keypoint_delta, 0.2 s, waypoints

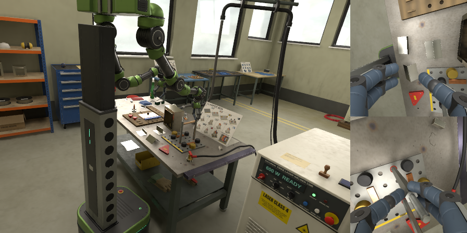R 247 656 1682, 13 95 -27, 43 -30 -85, 7, tips 0 -14 145, 12 7 146, -12 13 146. L -96 524 1790, -27 96 -11, 89 29 35, 30, tips 0 24 146, 12 -23 147, -12 -23 147. Base. Camera 1617, 4 36 93, 100 -10 0

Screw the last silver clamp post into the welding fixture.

R520499504477499490451503498t500530482i500478488m500476488 L500500500504501502496499498t500500500i500500500m500500500 B500500500
